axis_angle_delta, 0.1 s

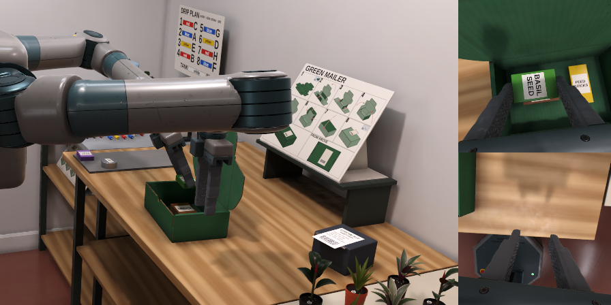R 509 -178 173, 0 0 -100, -8 -100 0, 46. L 617 139 116, 45 -4 -89, -10 -100 -1, 68. Base. Camera -158 -1354 721, 50 82 -29, 87 -49 11

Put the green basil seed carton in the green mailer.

right position: 0.0 0.0 0.0; rotation: -0.99 -0.15 -0.04 0.1
left position: 0.0 -0.7 0.0; rotation: -0.88 -0.33 -0.35 0.4; gripper: 6.3
base: 0.0 0.0 0.0
